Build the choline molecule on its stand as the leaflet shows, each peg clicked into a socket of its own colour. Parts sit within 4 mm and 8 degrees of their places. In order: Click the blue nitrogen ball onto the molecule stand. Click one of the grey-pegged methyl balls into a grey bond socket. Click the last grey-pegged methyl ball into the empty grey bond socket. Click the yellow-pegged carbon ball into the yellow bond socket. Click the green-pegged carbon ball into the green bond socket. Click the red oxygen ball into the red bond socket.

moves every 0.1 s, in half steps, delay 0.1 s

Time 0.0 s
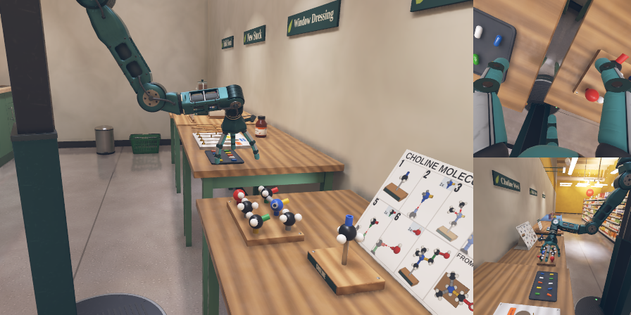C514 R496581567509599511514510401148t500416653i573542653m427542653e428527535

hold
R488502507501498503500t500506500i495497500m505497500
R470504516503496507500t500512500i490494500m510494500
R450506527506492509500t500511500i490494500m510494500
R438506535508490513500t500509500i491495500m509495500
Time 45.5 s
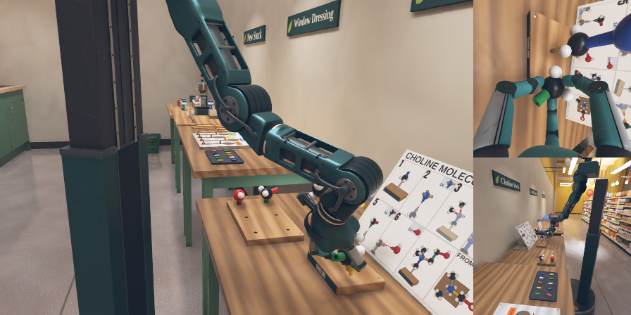C514 R559595416546578543588467467036t500476652i523513652m476514652e503518425

R530482484517560531500
R528480488517558531500
R526478491519558532500
R524474492521558533500
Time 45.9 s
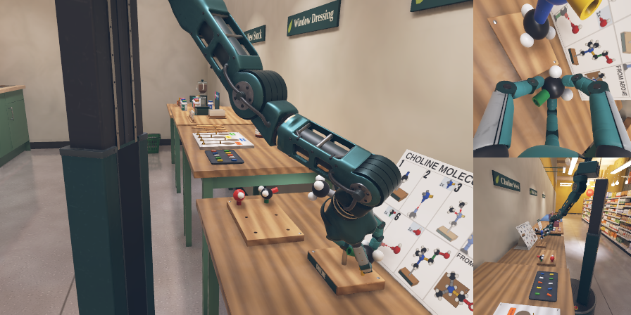C514 R566591412543584533565496424036t500476652i523513652m476514652e509511419

R519470494521556533500
R516468494522554535500
R514466497524554536500
R511464498525554539500
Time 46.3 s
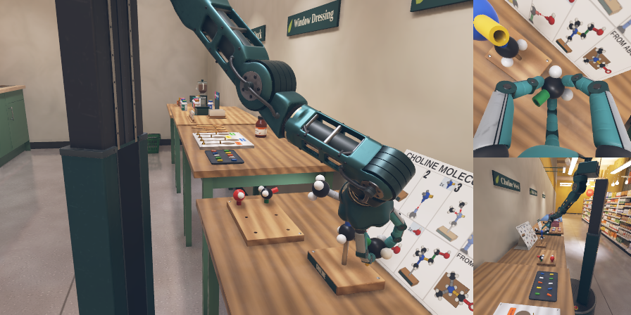C514 R570584411534589531527522406036t500476652i523513652m476514652e511507417

R507462500526552540500
R506460499529550539500
R503462502530548537500
R502462504530548537500
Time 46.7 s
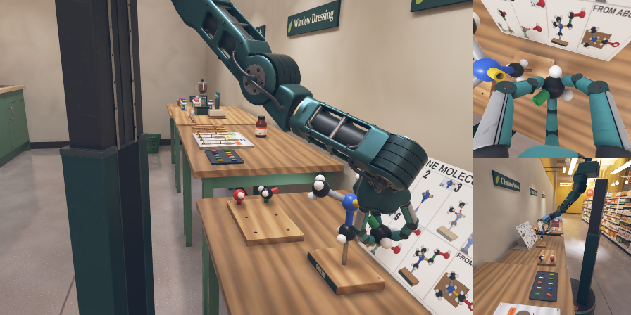C514 R571577411522590538488541410036t500476652i523513652m476514652e512505414

R499464504530546537500
R499466504530544537500
R498472506528540534500
R498476506525536531500
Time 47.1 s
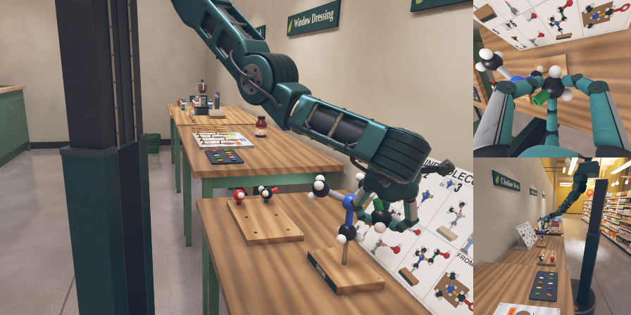C514 R571569413513585552448550431036t500476652i523513652m476514652e510507414

R497482508521530526500
R496486509518524520500
R497494512512514511500
R497502512
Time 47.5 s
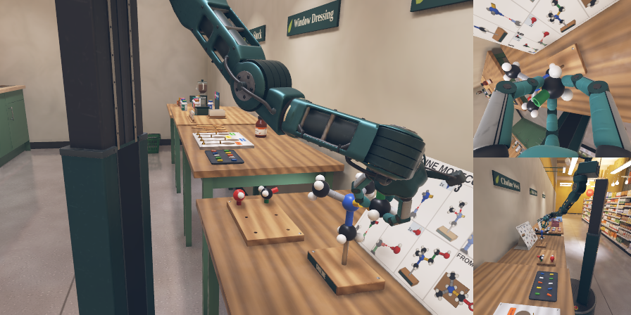C514 R570565415510578562427548451036t500476652i523513652m476514652e507510416

R499504509
hold
hold
hold
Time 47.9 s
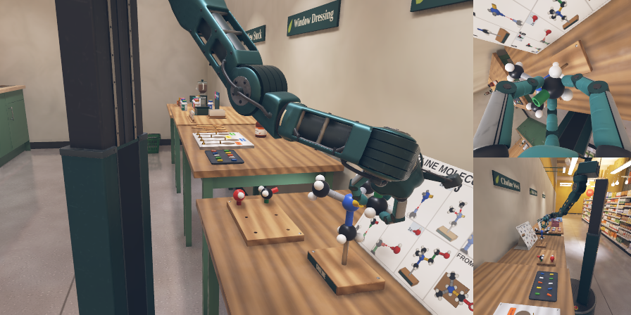C514 R570566416510578562427548452036t500476652i523513652m476514652e506511417

R498502506500498500500
R498504513
R498506518500498500500
R498504518
R495506518
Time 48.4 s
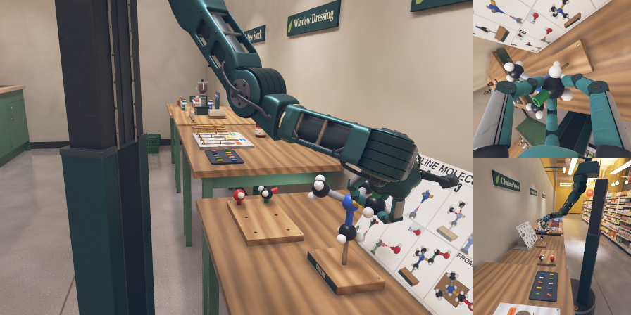C514 R569567419509578562427548451036t500476652i523513652m476514652e505514419

R495506518
R496508517
R498508513
R497508512
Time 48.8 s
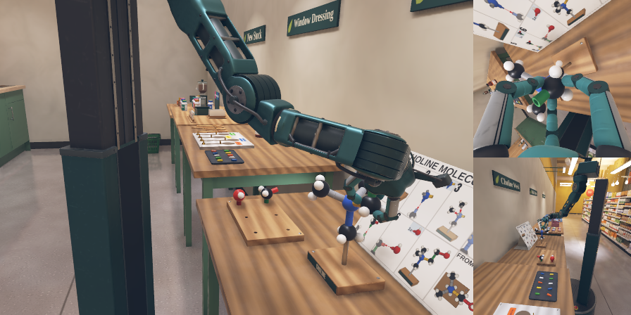C514 R569568422510578562427548451035t500476652i524514652m477514652e504516422

hold
R498504506
R499502502
R500500500
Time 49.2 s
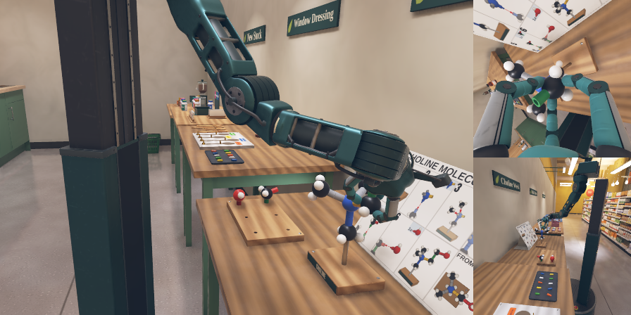C514 R569568422510578562427548451035t500476652i523514652m477513652e504516421

R501500496
hold
hold
Rt500512495i484491493m516491492
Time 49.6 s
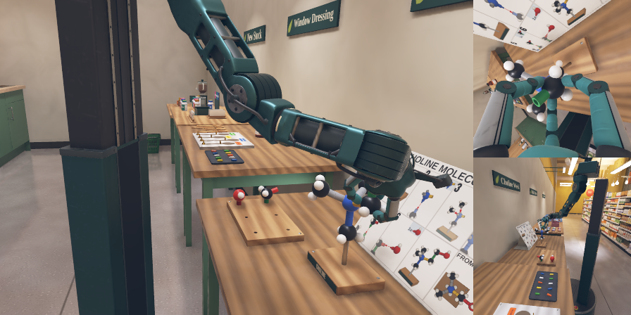C514 R569568421509578562427548451035t500476652i523513652m477514652e504515421

R498498499t500504499i494497498m506497498
R498494496t500499500i501500500m499500500
R498490492t500499500
R497480483t500499500i501501500m499501500
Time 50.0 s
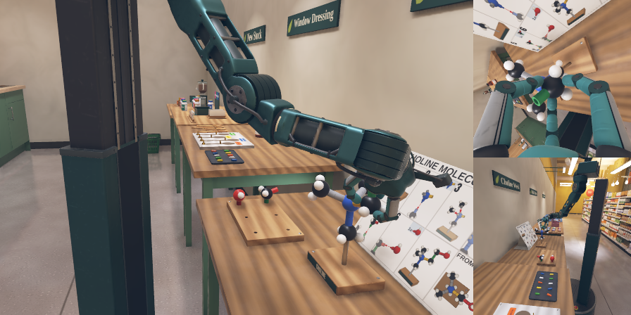C514 R569566420509578562427548451038t500474652i524514652m475514652e504515421

R496472478t500498500i502501500m498501500
R495466475t500493500i505503500m495503500
R495462472t500487500i510506500m490506500
R484462484500498500500t500487500i510506500m491505500
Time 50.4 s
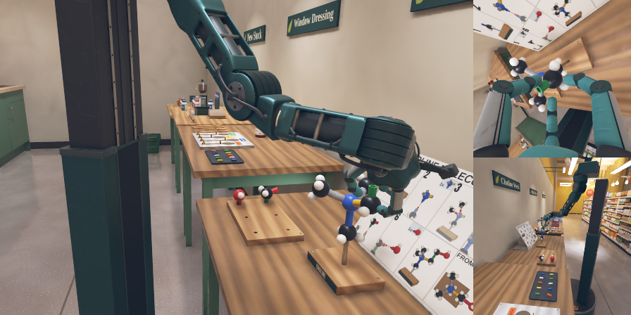C514 R567560415509578562427548451051t500467652i529517652m470517652e504513418

R473468504501496498500i507504500
R461476529502496497500m497502500
R456482547502494494500
R455490566502492494500
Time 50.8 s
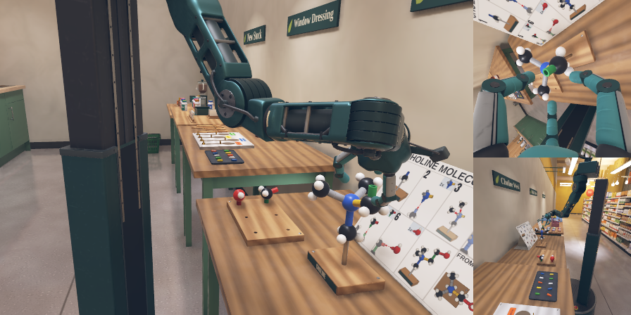C514 R559554421510577563431551448066t500459652i536521652m464521652e497520423

R462496581503490492500
R472502597501488491500
R482508609502486489500
R488516617502482489500
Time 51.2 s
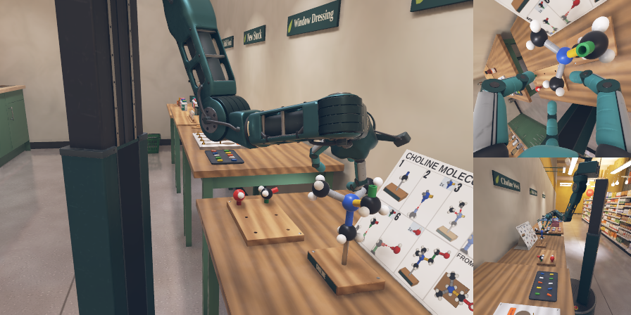C514 R553555443509576564440556443067t500459652i536521652m464521652e489529437

R490524621501482488500
R487534622502482487500
R483542621502482487500
R475548618502482487500
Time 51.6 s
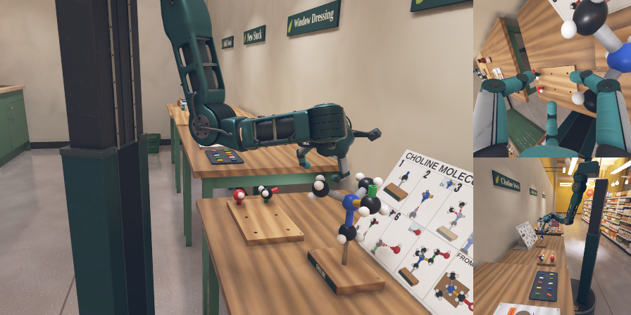C514 R551561466507575565452560436067t500459652i536521652m464521652e481534450

R467554616499484487500
R462558612501484488500
R457562609501486488500
R452566605501486488500
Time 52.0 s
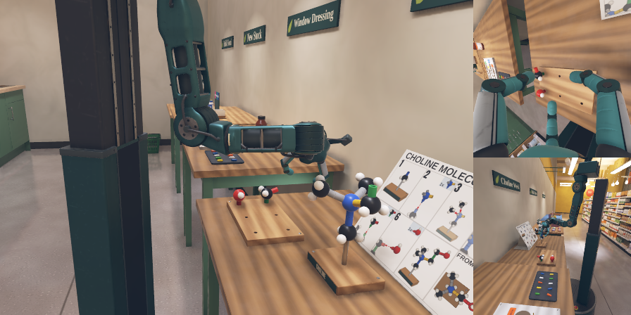C514 R543573490506575566465563431067t500459652i536521652m464521652e470536458

R449566603501486488500
R448566598500488490500
R447564592498490492500
R449562586498490492500
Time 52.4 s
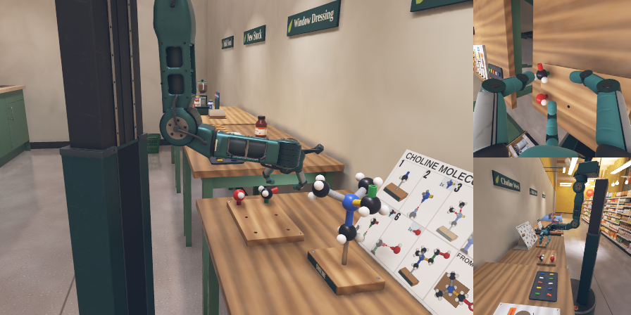C514 R532587512505575565477565427067t500459652i536521652m464521652e462536460

R454556578500492493500
R462548563501494496500
R472538549501494496500
R486524531
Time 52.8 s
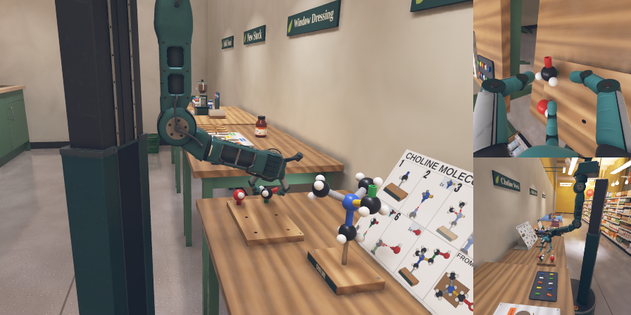C514 R523598527505576565484565426067t500459652i536521652m464521652e461536459

R497514515
hold
hold
hold
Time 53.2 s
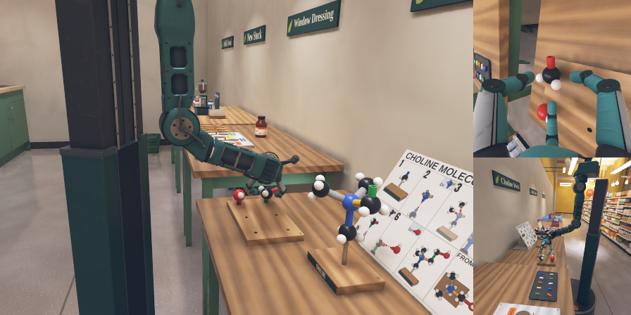C514 R523599528505575565484565426067t500459652i536521652m464521652e462536459

R502508511t500505500i496498500m504498500
R504520522500502500500
R505528528t500505500i496498500m504498500
R505530528t500505500i496498500m504498500
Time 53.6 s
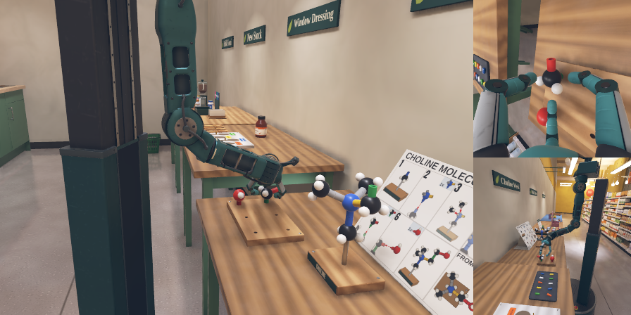C514 R524603532505575566484565426058t500463652i533519652m467519652e465536460

R501524523t500505500i496498500m504498500
R500516514t500505500i496498500m504498500
R500510507t500505500i496498500m504498500
R499504504t500505500i496498500m504498500
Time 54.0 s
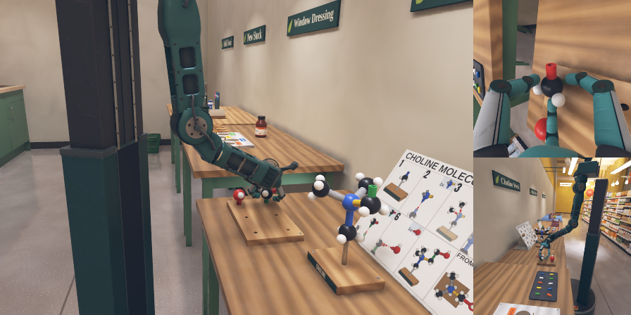C514 R524607535505575565484565426046t500471652i528516652m472516652e469536462

Rt500505500i496498500m504498500
Rt500505500i496498500m504498500
Rt500499500i496498500m504498500
Rt500499500i499499500m501500500
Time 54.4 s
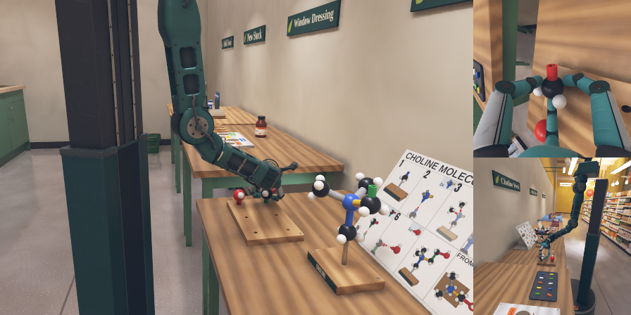C514 R524607536505575566484565426040t500473653i525514653m475514653e469536462

R501500498t500507497i493496497m508495497
R500494500t500515495i484491493m516491493
R500486500t500519492i478487489m522487488
R500474500
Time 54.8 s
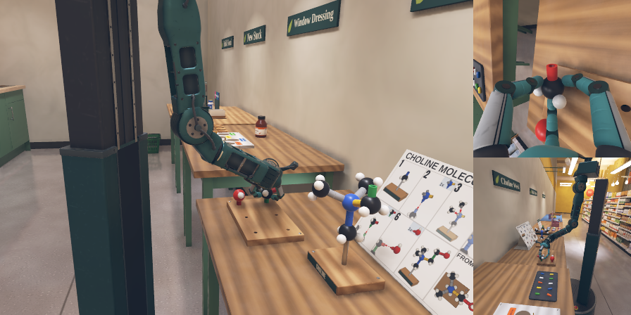C514 R524606535505575565484565426036t500475652i523514652m476514652e468536462

R502464497t500517493
R511456483499506502500m521488489
R521452469499512502500
R533450452499520502500
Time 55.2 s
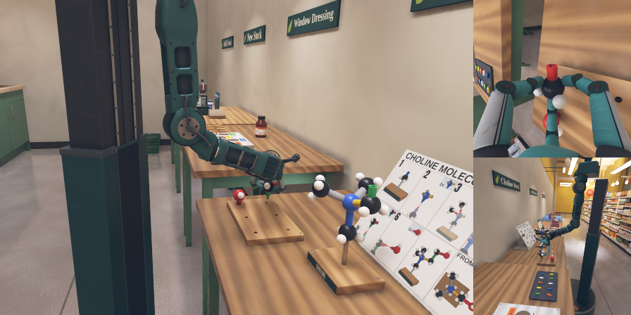C514 R526597532507576565480565426036t500475652i523513652m477513652e463536460

R539448439499526504500
R545444427499530504500
R550442420498532503500
R552442412498536503500
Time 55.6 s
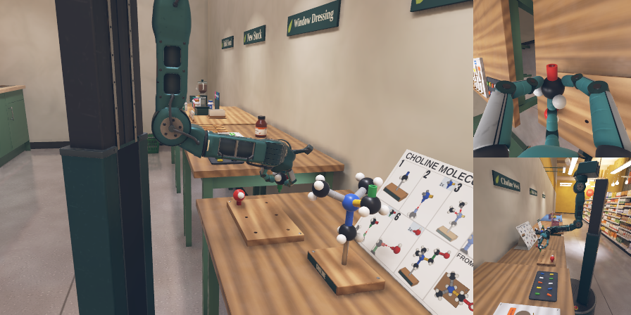C514 R536585517519577561463563432036t500475652i523513652m477513652e456536458

R554440406498538503500
R553440401496540502500
R550440398495542504500
R548440395496544502500
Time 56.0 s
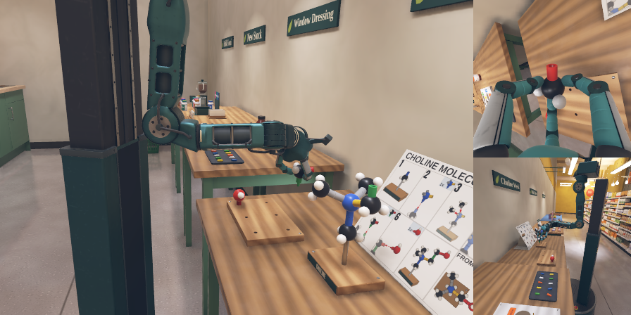C514 R547572496533579552443561445036t500475652i523513652m477513652e452536461

R546440393497544501500
R542444393497546501500i479489490m521489490
R538444391496546499500m521489490
R535444388497546498500i479489490m522489490
